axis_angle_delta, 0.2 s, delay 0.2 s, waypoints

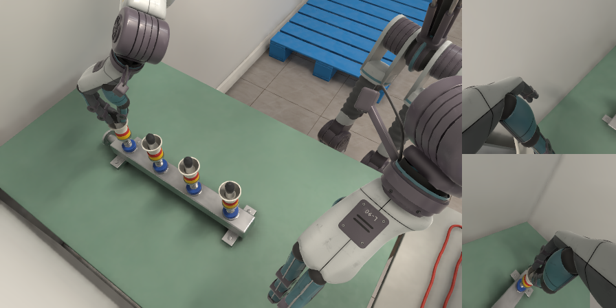R 786 -305 190, 1 2 -100, 55 -83 -1, 9, tips 22 40 153, 33 68 154, 9 71 154. L 730 243 322, 0 0 -100, -100 0 0, 119, tips 21 13 152, 30 -130 154, 6 -130 154. Base. Camera 900 271 794, -35 -43 -83, -77 64 -2

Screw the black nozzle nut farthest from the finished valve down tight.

right position: -0.1 -0.2 0.0; rotation: 0.00 0.02 -1.00 51.3; gripper: 0.0; thumb: 0.1 0.0 0.0; index: 0.0 0.1 0.0; middle: 0.0 0.1 0.0
left position: 0.0 -0.1 0.0; rotation: -0.64 -0.36 -0.67 0.1
base: 0.0 0.0 -0.1
